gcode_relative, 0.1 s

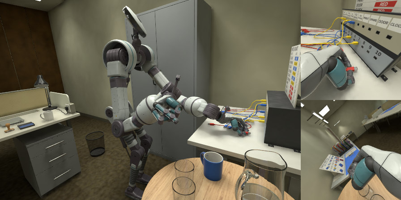R 537 -617 1042, 67 -66 -34, -70 -71 0, 0, tips 30 55 100, 26 60 154, 8 54 93. L 864 -126 781, 61 -32 -72, -47 -88 0, 0, tips 24 -44 133, 27 -73 135, 8 -54 85. Base. Camera 653 -1112 1251, -37 90 -24, 93 37 -7

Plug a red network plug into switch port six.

G4 P0
